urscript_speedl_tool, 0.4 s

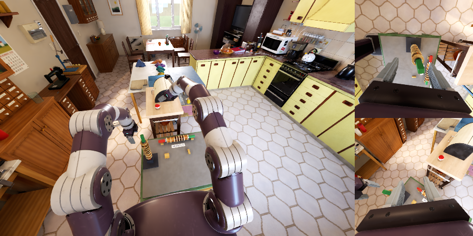R -96 467 662, -59 70 40, 56 0 83, 50. L -288 642 470, 0 100 8, -5 -8 100, 78. Base. Camera 1102, 0 71 71, 100 0 0

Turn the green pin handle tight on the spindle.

speedl(in_tool([0.001, -0.001, 0.000, 0.00, 0.00, 0.00]), a=5) # right
rq_move(119) # right
speedl(in_tool([0.110, -0.111, -0.033, 0.01, 0.01, 0.00]), a=5) # left
rq_move(1) # left
set_base([0.000, 0.000, 0.000])
